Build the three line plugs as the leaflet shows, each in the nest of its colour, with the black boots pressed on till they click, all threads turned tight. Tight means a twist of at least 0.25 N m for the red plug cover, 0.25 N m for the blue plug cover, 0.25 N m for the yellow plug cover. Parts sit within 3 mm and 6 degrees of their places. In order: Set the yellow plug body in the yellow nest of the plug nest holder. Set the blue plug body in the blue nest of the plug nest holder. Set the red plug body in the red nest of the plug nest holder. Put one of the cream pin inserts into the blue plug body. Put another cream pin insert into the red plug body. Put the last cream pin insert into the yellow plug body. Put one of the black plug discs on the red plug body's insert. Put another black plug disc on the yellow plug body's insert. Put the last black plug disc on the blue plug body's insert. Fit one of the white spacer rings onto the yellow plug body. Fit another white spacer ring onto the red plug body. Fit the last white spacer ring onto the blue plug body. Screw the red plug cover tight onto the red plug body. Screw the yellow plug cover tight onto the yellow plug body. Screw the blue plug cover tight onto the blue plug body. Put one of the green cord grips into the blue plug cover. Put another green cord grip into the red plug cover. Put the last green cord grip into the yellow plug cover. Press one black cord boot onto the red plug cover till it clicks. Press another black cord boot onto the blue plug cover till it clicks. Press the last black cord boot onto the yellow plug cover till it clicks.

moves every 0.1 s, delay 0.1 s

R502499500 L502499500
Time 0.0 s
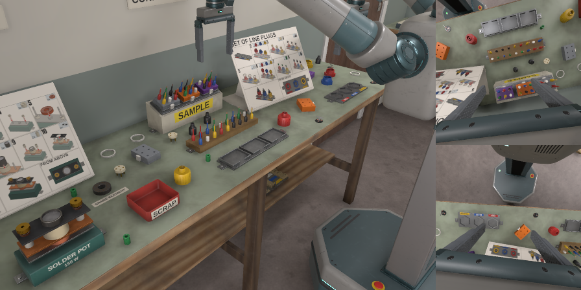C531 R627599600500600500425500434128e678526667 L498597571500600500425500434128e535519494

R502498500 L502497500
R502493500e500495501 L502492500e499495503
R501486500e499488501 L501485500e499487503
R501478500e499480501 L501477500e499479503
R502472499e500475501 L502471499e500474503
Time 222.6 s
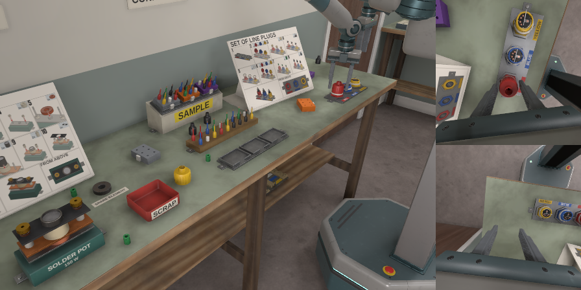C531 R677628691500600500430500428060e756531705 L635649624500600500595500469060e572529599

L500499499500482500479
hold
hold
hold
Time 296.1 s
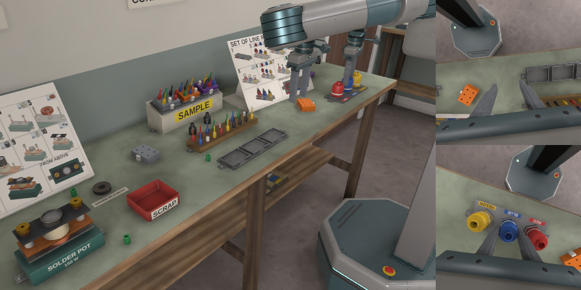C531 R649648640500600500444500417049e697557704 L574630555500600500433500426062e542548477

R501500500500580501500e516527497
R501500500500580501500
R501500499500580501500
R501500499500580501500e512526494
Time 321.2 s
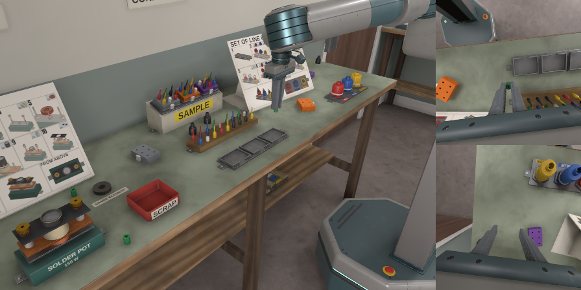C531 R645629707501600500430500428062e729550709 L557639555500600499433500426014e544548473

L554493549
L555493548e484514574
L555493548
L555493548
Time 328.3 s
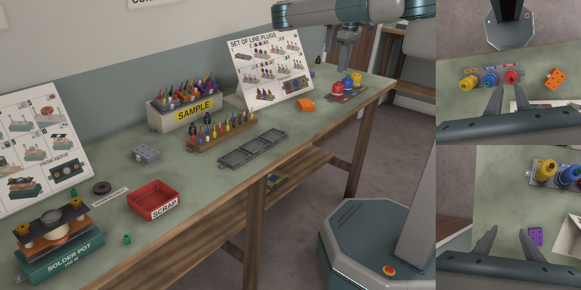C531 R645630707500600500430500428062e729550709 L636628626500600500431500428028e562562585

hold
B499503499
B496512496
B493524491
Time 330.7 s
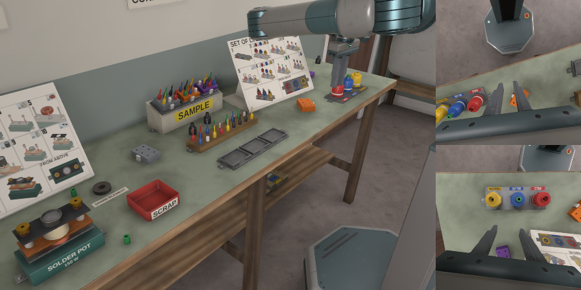C531 R639629661500600500420500440062e722550650 L618628582500600500420500440028e538562553

hold
hold
Le498496500
Le498481504
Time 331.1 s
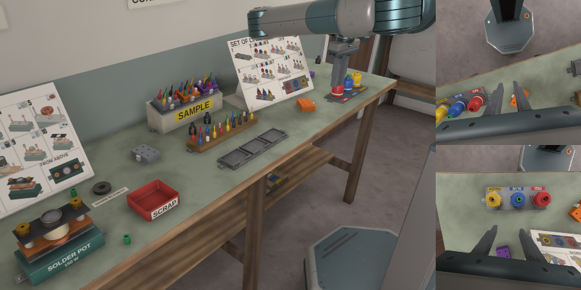C531 R639630661500600500420500440062e723550650 L618628582500600500420500440028e538562553

Le498463508
Le499452510
Le503448511
Le506445511
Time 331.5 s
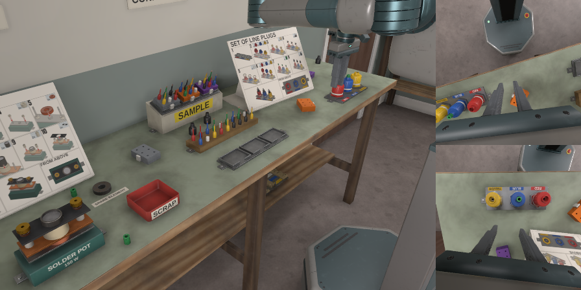C531 R639630661500600500420500440062e722550650 L618628582500600500420500440028e538553555

Re499502500 Le508444510
Le512443510
L500498499e517445510
Le520446509
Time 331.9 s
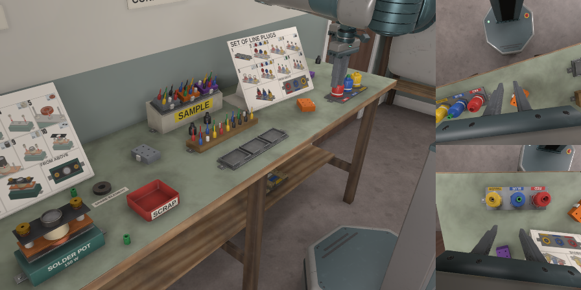C531 R639629661500600500420500440062e723550650 L618628582500600500420500440028e541535559

Le522448508
Le525449507
Le529450507
Le530455506
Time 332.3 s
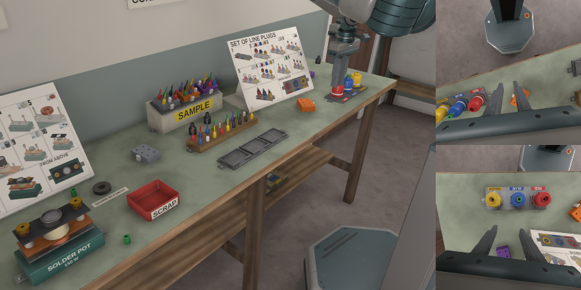C531 R639630661500600500420500440062e722550650 L618628582500600500420500440028e548518562

Le523468504
hold
hold
hold
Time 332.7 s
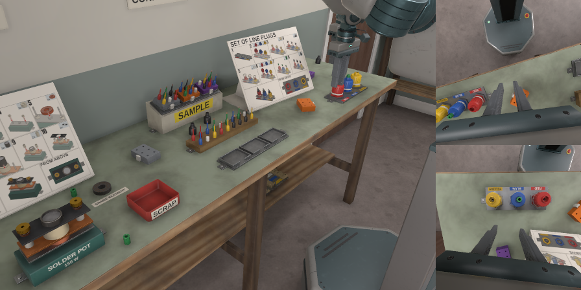C531 R639630661500600500420500440062e722550650 L618628582500600500420500440028e556506563

hold
hold
R505497502500501500500 L495500494500500500504
R511495507500503500500 L488500489
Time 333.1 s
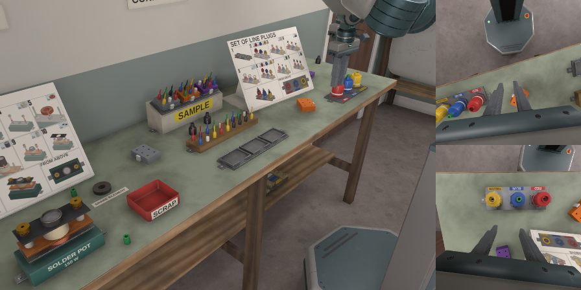C531 R639630661500600500420500440062e722550650 L618628582500600500420500440030e556505563

R523492517500506500500 L476502478
R534489525500509500500 L465503468e468496479
R544485533500512500500 L455504458e458499471
R551483537500513500500 L449504452e440513459
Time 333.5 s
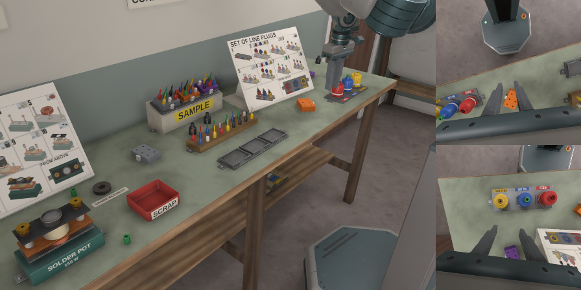C531 R647627667500600500416500446062e728549649 L610629576500600500420500440032e551505560

R554482540500514500500 L446504449e425531446
R555482541501514500500 L444505448e420542434
R555482541501514500500 L443505449e425543425
R556482541501515499500 L444506449e431545416
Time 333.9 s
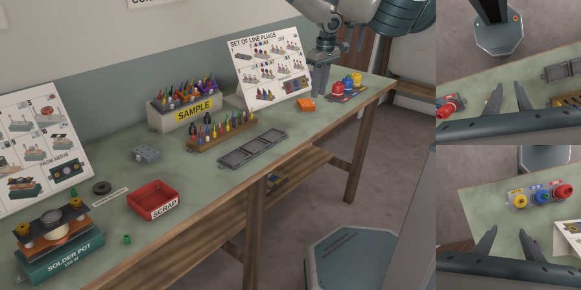C531 R662623678499600500410499457062e740545645 L595630562501600500420501440032e529511544

R557482541500515499500 L444505449e439540408
R557482541500515500500 L444505448e448537401
R553482539500513500500 L444505448e458533395
R548484535501512500500 L444506448e468529391
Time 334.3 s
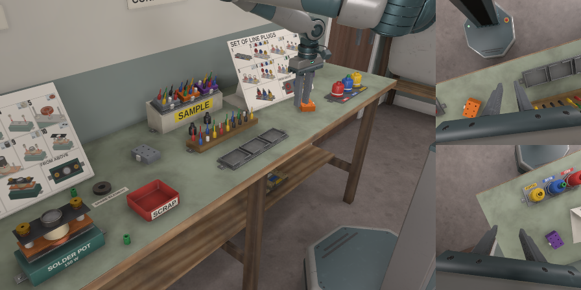C531 R682617694499600499403499475062e748543642 L574632544501600500420501440032e507525515

R538487527501510499500 L444506448e478528386
R527491518501507499500 L444505449e489521388
R515494510 L444505448e499520388
L443505448
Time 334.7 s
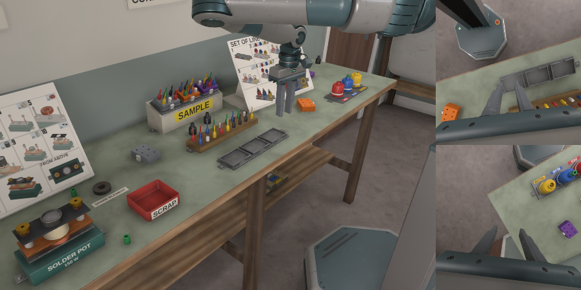C531 R694613703500600500401500485062e752541640 L556634529501600500420501440032e498534478

L443505448
L444505449
R501499499 L445505448
L447505447
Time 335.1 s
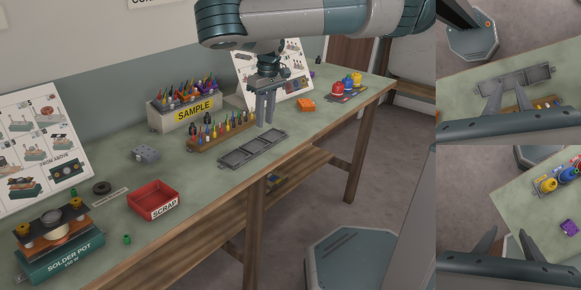C531 R695613703500600500401500486062e752541640 L537636512501600501420501440032e503538443

L448505445
L449505444
L450505443
L451505442
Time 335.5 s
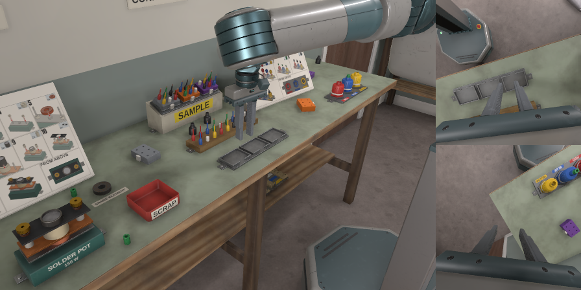C531 R695613703500600500401500486062e752541640 L520638495501600501420501440032e514540417

L452505441
L453505440
L453505440
L453505441
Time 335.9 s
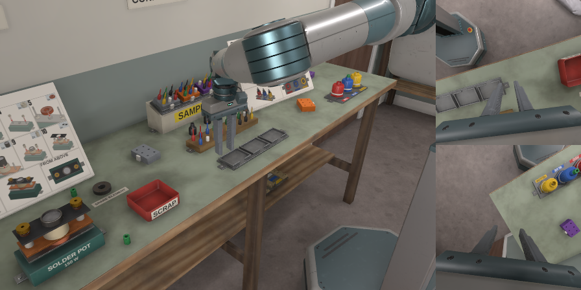C531 R695613703500600500401500486062e752541640 L504639477501600501420501440032e526542401

L453504441
L454505441e517503485
L453504441e514504488
L453505441e508502493
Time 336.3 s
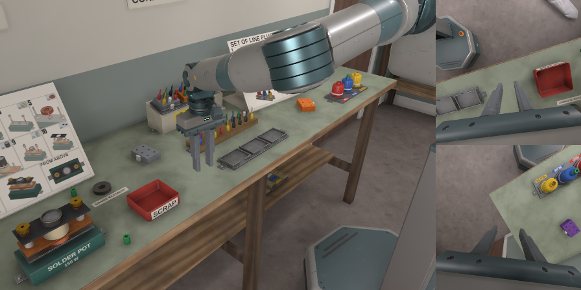C531 R695613703500600500401500486062e752541640 L489641458501600501420501440032e534542394

L454505441e505502496
L454505441e499503501
L453504441
L453504441
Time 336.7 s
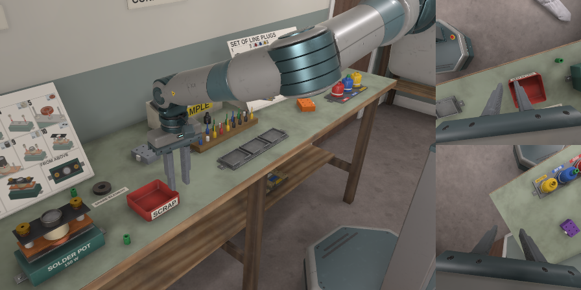C531 R695613703500600500401500486062e752541640 L473643439501600501420501440032e536543392

L453504441
L454504442
L456504445e476503522
L459503449e474500526
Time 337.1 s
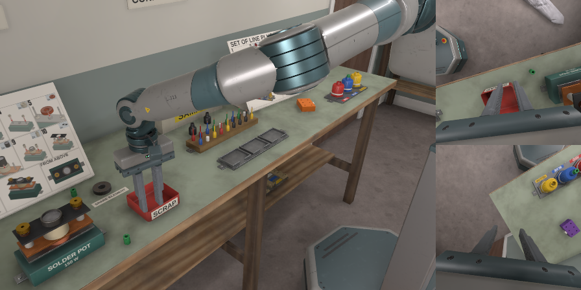C531 R695613703500600500401500486062e752541640 L458645420501600501420501440032e532543395

L467502460e475498526
L476500471e478495523
L487499484
L494499492
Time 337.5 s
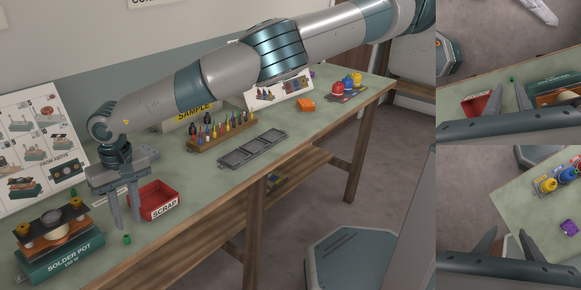C531 R695612703500600500401500486062e752541640 L448646409501600501420501440032e525542403

hold
hold
hold
hold
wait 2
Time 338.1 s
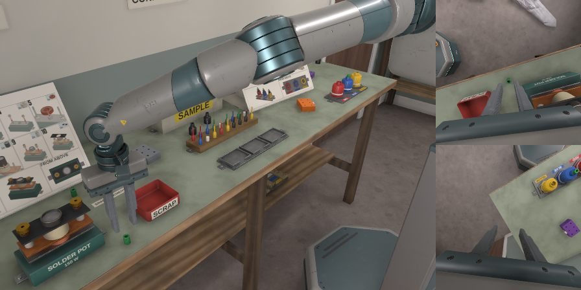C531 R695613703500600500401500486062e752541640 L446646407500600500420500440032e523542405

L503499501
hold
hold
hold
hold
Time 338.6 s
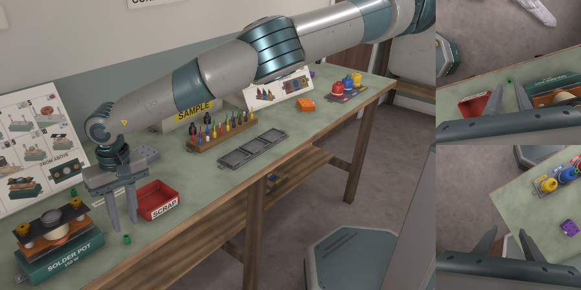C531 R695613703500600500401500486062e752541640 L447646407500600500420500440032e523542404

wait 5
L501504499
L500510499
L500519498
L499524498
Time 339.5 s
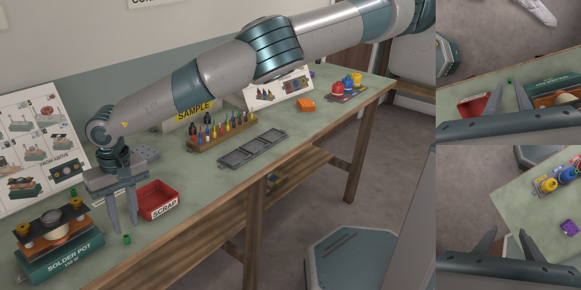C531 R695613703500600500401500486062e752541640 L447648407500600500420500440032e523542405

L499523498
L500517498
hold
L501503499
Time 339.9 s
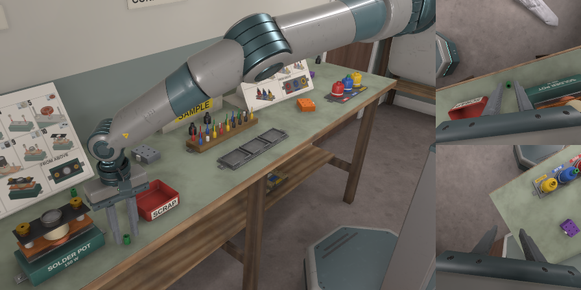C531 R695613703500600500401500486062e752541640 L446656406500600500420500440032e518543411

hold
hold
hold
L501499500499500500478
hold
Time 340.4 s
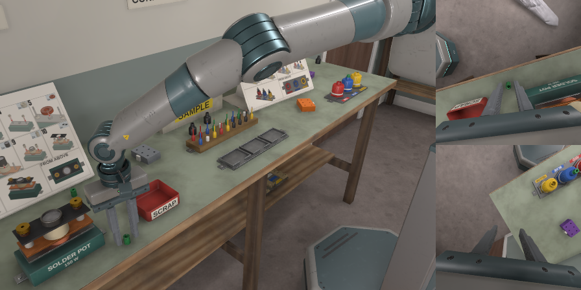C531 R695613703500600500401500486062e752541640 L446656406500600500420500440032e518543412

hold
hold
hold
hold
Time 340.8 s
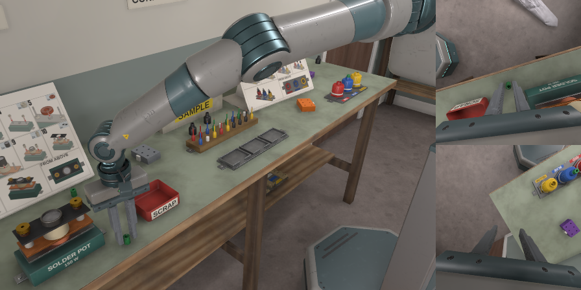C531 R695613703500600500401500486062e752541640 L446656406500600500420500440015e518543412

hold
hold
L501499499500500500495
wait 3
L501493500
L502485500
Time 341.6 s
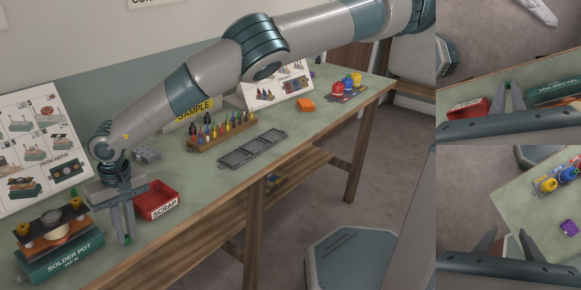C531 R695613703500600500401500486062e752541640 L446656406500600500420500440015e518543412

L503471502501500500500e514493479
L507460506e520490473
L518462518
L530470533
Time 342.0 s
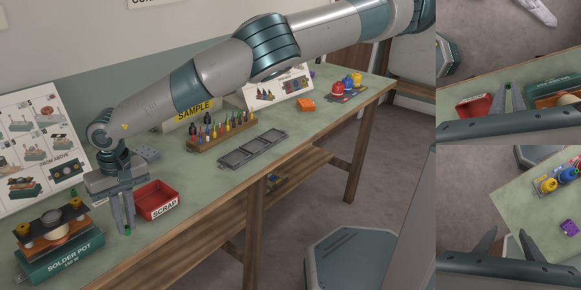C531 R695612703500600500401500486062e752541640 L447648408500600500420500440015e522541406

R501500500 L539481545
L545489552
L547493555
L549496556
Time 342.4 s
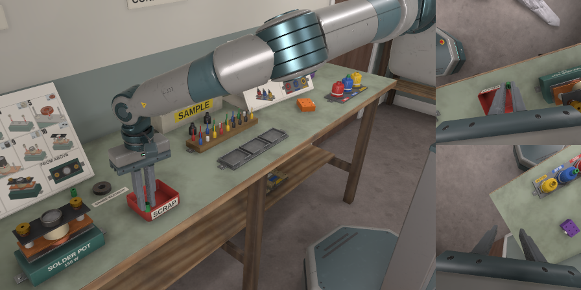C531 R695613703500600500401500486062e752541640 L459642422500600499420499440015e531537396

L549496557e510498490
L550497557
L550496557
L550497556
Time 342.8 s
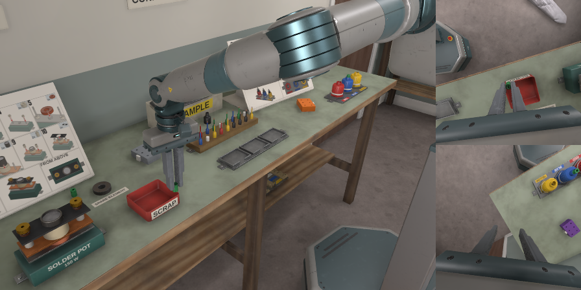C531 R695613703500600500401500486062e752541640 L475641440499600500420499440015e535536392

L549497556
L549497556e489502509
L549497556e486505512
L549496556
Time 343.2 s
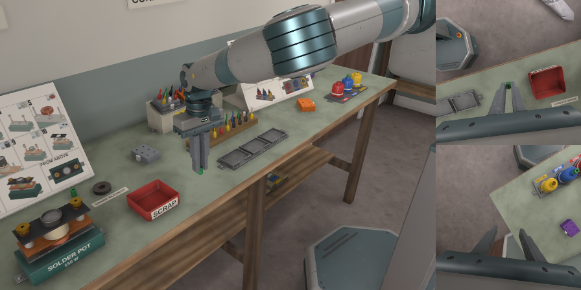C531 R695613703500600500401500486062e752541640 L489640456500600500420500440015e534535394

L549496556
L549496555
L549497555
L549497555
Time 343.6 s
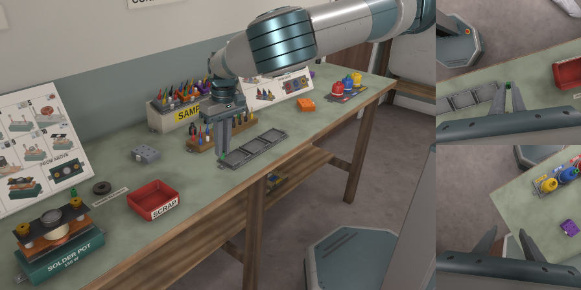C531 R695613703500600500401500486062e752541640 L504639474500600500420500440015e527537400

L549496555
L549496556
L550497555
L549497555e464514566
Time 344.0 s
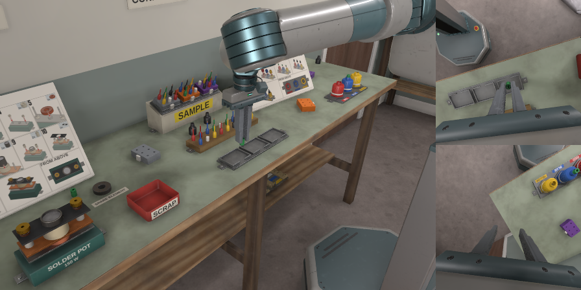C531 R695613703500600500401500486062e752541640 L522638494500600500420500440015e517540413

L549496555e465511572
L548496556
L549496555
L549496555
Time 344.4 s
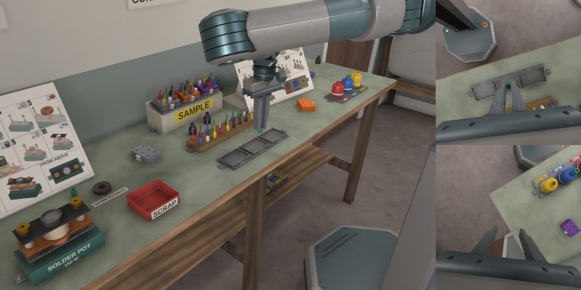C531 R695613704500600500401500486062e752541640 L538637513500600500420500440015e506544435

L549496555
L548497555
L549497555e497513595
L549497555
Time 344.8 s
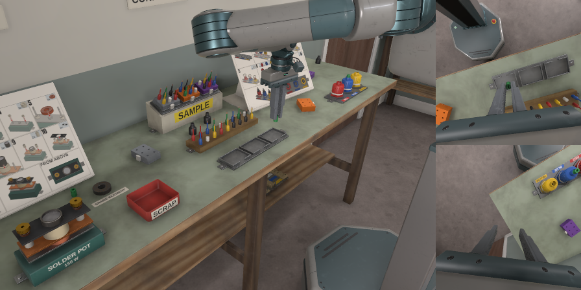C531 R695613704500600500401500486062e752541640 L553636531500600500420500440015e499549464

L549496555
L549496555
L549496555e522509586
L549496554e527508582
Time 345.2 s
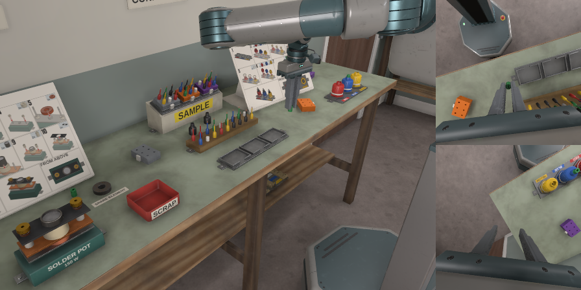C531 R695613704500600500401500486062e752541640 L569635549500600499420500440014e502553494

L548496555501500500500e532506579
L548497555e535505574
L548497554
L548496555
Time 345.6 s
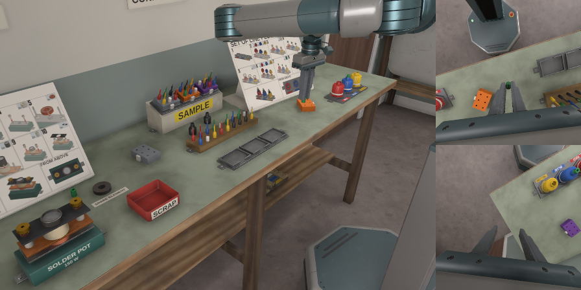C531 R695613704500600500401500486062e752541640 L585634567500600499420499440014e511555521

L548496554
L548496554
L548496554
L549496555e550499551
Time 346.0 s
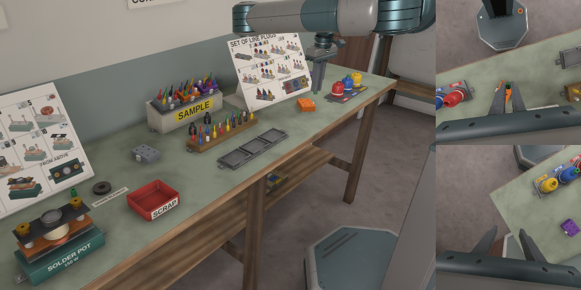C531 R695613704500600500401500486062e752541640 L600633585500600499420499440014e525557541

L548496555
L548496555
L548496554
L548496554
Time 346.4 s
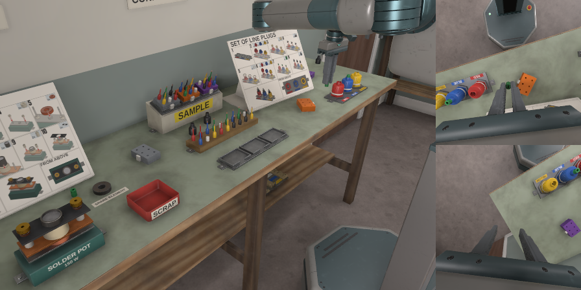C531 R695613704500600500401500486062e752541640 L616632603500600499420499440014e542557557

L545496551
L541496547e555497529
L532497537
L523497526
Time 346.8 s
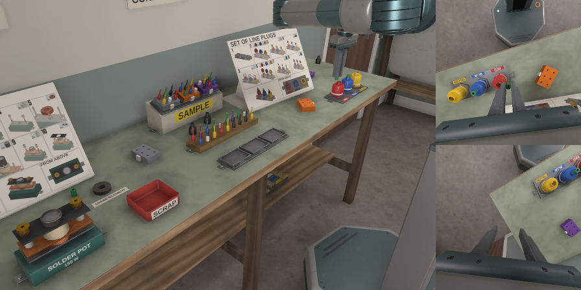C531 R695613704500600500401500486062e752541640 L631632620500600499420499440014e560557568

L512498514
hold
hold
hold
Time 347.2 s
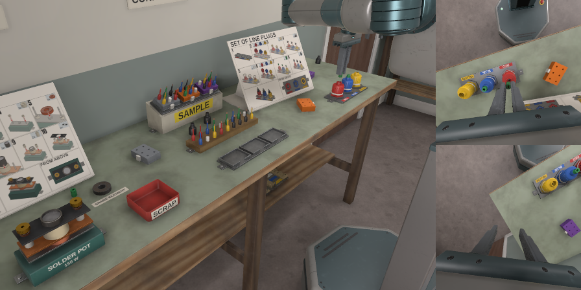C531 R695613704500600500401500486062e752541640 L635631625500600500420500440014e568556572

L500499499
hold
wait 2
L498499497
hold
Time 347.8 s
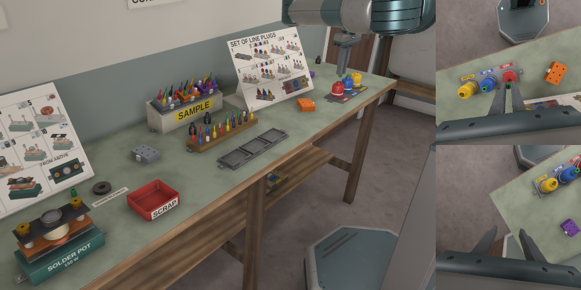C531 R695613704500600500401500486062e752541640 L635631625500600500420500440014e568556572

hold
hold
hold
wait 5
L500504497
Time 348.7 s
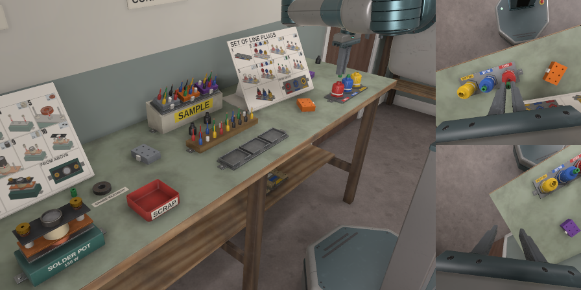C531 R695613704500600500401500486062e752541640 L635631625500600500420500440014e568556572

L500509496
L500514496
L499515497
L499514498
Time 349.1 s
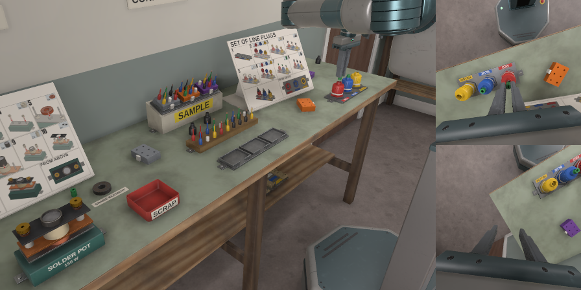C531 R695613704500600500401500486062e752541640 L635634624500600500420500440014e568557572

L499511499
L500509499
L500508499
hold
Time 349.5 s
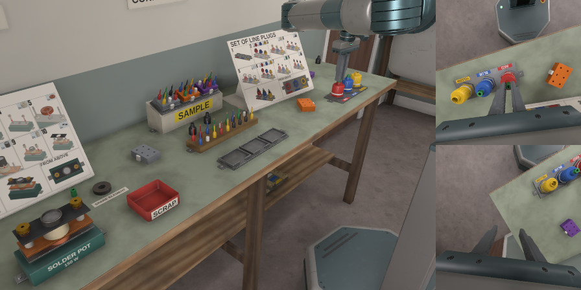C531 R695613704500600500401500486062e752541640 L634638624500600500420500439014e568560571

hold
hold
hold
L500499498500500500514
hold
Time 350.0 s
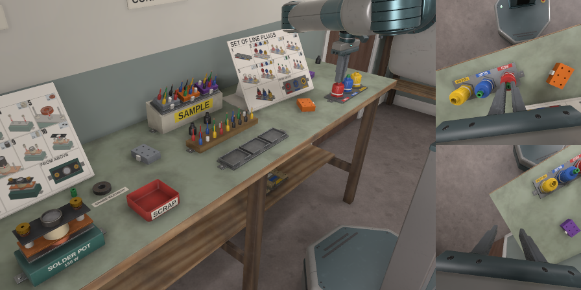C531 R695613704500600500401500486062e752541640 L635639624500600500420500440014e568561571

hold
hold
L500496499
L500492499
L498486496
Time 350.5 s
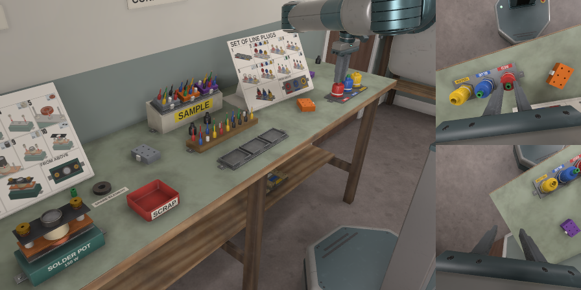C531 R695613704500600500401500486062e752541640 L635639624500600500420500440028e568561571

L494481489
L486483478e478489493
L477491464
L471499456
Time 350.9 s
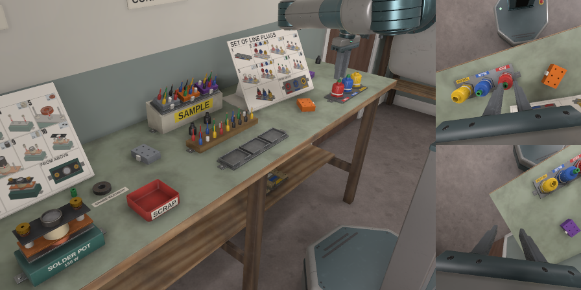C531 R695613704500600500401500486062e752541640 L633635622500600500420500440028e565558570

L470503454
L475503460
L482502470
L489501481
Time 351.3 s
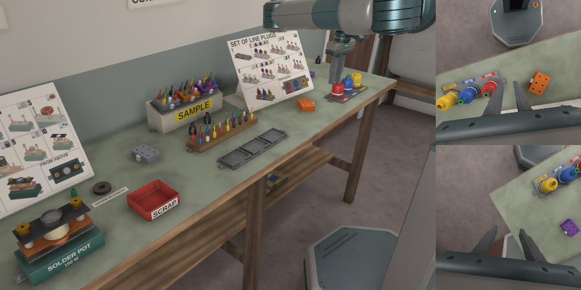C531 R695613704500600500401500486062e752541640 L623635607500600501420501440028e551559563

L494501490
hold
hold
L499499498
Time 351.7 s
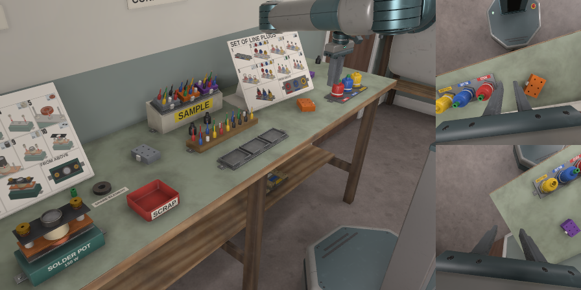C531 R695613704500600500401500486062e752541640 L621636604500600500420500440028e548559561

hold
B500501500
B497507497
B492518492
B487531487
